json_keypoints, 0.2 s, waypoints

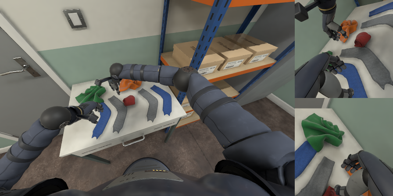R 589 164 913, -8 -5 -100, 81 58 -10, 46, tips 15 16 124, 21 77 126, 4 77 125, -13 78 122, -28 80 109. L 398 235 931, 2 0 -100, -98 17 -2, 52, tips 15 -13 125, 21 -80 125, 4 -80 125, -13 -81 122, -28 -82 109. Base. Head -5 52. Camera 125 -6 1408, 61 -5 -79, -9 -100 0
{"right": {"points": [599.0, 170.0, 1032.7, 562.7, 144.8, 916.4, 616.1, 182.8, 910.2], "thumb": [15.1, 16.3, 124.3], "index": [21.2, 77.3, 125.5], "middle": [3.7, 77.2, 125.3], "ring": [-12.6, 77.9, 121.8], "little": [-27.9, 79.9, 109.2]}, "left": {"points": [395.2, 235.2, 1050.8, 362.6, 241.5, 930.0, 433.4, 229.1, 931.7], "thumb": [14.9, -13.2, 124.7], "index": [21.1, -80.0, 125.5], "middle": [3.7, -80.1, 125.5], "ring": [-12.6, -80.8, 121.8], "little": [-27.9, -82.2, 109.3]}, "base": [0.0, 0.0, 0.000], "head": [-0.088, 0.907]}

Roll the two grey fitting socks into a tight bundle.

{"right": {"points": [595.5, 180.0, 1017.2, 562.7, 155.3, 899.8, 614.9, 195.2, 895.3], "thumb": [15.2, 16.1, 124.3], "index": [21.2, 77.4, 125.5], "ring": [-12.6, 78.1, 121.8], "little": [-27.8, 80.1, 109.2]}, "left": {"points": [392.2, 217.9, 1027.0, 359.8, 224.0, 906.1, 430.7, 211.6, 907.9], "thumb": [14.6, -13.2, 124.7], "index": [21.1, -80.2, 125.5], "middle": [4.5, -80.1, 125.5], "ring": [-12.5, -80.9, 121.8], "little": [-27.9, -82.3, 109.3]}, "head": [-0.086, 0.907]}
